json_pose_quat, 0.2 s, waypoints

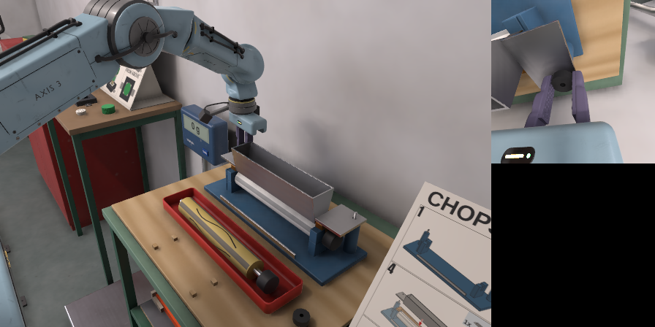R 723 186 117, 0 0 -100, 7 100 0, 25. Base. Camera 213 -495 533, 53 69 -49, 79 -61 1
{"arm": {"position": [0.723, 0.186, 0.117], "rotation": [0.001, -0.036, -0.999, 0.000], "gripper": 0.025}, "base": [0.000, 0.000, 0.000]}

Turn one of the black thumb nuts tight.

{"arm": {"position": [0.728, 0.184, 0.117], "rotation": [0.001, -0.281, -0.960, 0.000], "gripper": 0.000}}
